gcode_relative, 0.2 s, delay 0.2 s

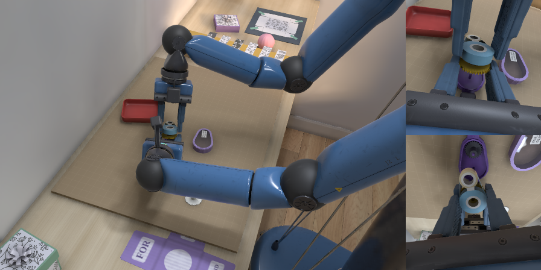R 565 -102 920, 1 37 -93, -99 -11 -6, 40. L 565 -87 884, -4 -91 -42, -100 4 1, 41. Base. Camera 478 656 1629, 0 -72 -69, -99 -7 7

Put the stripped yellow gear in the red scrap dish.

T1 G91 G1 X0.1 Y-0.5 Z2.1 A0.0 B0.0 C0.0 S36.3
T2 G91 G1 X0.0 Y0.0 Z0.0 A0.0 B0.0 C0.0 S33.5
